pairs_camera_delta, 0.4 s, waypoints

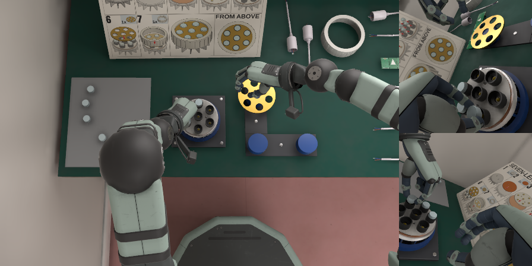R 113 -103 1026, -33 37 87, -81 -58 -6, 17, tips 12 25 104, 20 55 105, 5 55 105, -9 34 55. L -31 -31 1065, 0 23 97, -50 84 -20, 6, tips 13 -26 104, 13 -53 106, 5 -37 58, -8 -34 52. Base. Camera 1106, 1 -23 -97

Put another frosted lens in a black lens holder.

R: position x=+0 y=+0 z=+0 grip=+1 thumb thumb_x=+0 thumb_y=+0 thumb_z=+0 index index_x=+0 index_y=+0 index_z=+0 middle middle_x=+0 middle_y=+0 middle_z=+0 ring ring_x=+0 ring_y=+0 ring_z=+0 | L: position x=+0 y=+1 z=+6 rotation rx=+0.1 ry=+0.0 rz=+0.0 grip=+1 thumb thumb_x=+0 thumb_y=+1 thumb_z=+0 index index_x=+0 index_y=-1 index_z=+0 middle middle_x=+0 middle_y=+0 middle_z=+1 ring ring_x=+0 ring_y=+0 ring_z=+0 | base forward=+0 left=+0 turn_left=+0.0
